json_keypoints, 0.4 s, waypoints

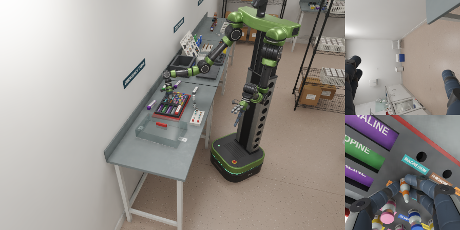R 648 -329 56, -1 -5 -100, -13 -99 5, 6, tips 0 -11 145, 12 12 146, -12 12 147. L 528 430 318, 86 40 -33, -31 -11 -94, 126, tips 0 75 145, 12 -74 147, -12 -74 147. Base. Camera 1481 1421 1364, -35 -71 -61, -89 45 -2
{"right": {"points": [649.2, -323.8, 175.4, 650.0, -316.7, 54.9, 646.6, -342.2, 56.1], "thumb": [0.0, -11.0, 145.4], "index": [11.5, 11.9, 146.2], "middle": [-11.5, 11.6, 146.5]}, "left": {"points": [425.5, 382.6, 356.7, 505.9, 422.2, 248.5, 551.0, 438.3, 386.5], "thumb": [0.0, 75.2, 145.4], "index": [11.5, -74.1, 146.5], "middle": [-11.5, -74.1, 146.5]}, "base": [0.0, 0.0, 0.000]}

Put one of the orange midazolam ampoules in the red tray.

{"right": {"points": [648.8, -323.3, 212.4, 650.4, -310.1, 91.6, 645.4, -347.8, 93.4], "thumb": [0.0, -18.4, 145.5], "index": [11.5, 19.3, 146.2], "middle": [-11.5, 18.9, 146.5]}, "left": {"points": [425.4, 382.7, 356.8, 505.8, 422.2, 248.6, 550.9, 438.4, 386.6]}, "base": [-0.1, 0.2, 0.000]}
